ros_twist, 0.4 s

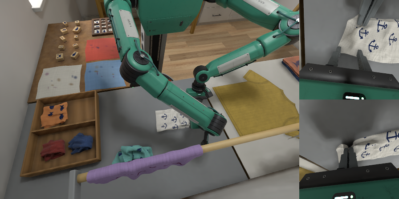R 607 38 24, -41 7 -91, -18 -98 1, 2. L 524 72 20, 41 -8 -91, -17 -99 1, 43. Base. Camera 826 -283 719, -50 15 -85, 24 97 3

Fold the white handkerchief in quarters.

right_twist: {linear: {x: 0.000, y: 0.000, z: 0.000}, angular: {x: 0.00, y: 0.00, z: 0.00}}
right_gripper: {position: 0.002}
left_twist: {linear: {x: 0.000, y: -0.002, z: -0.012}, angular: {x: 0.00, y: 0.00, z: 0.00}}
left_gripper: {position: 0.040}
cmd_vel: {linear: {x: 0.000, y: 0.000}, angular: {z: 0.000}}
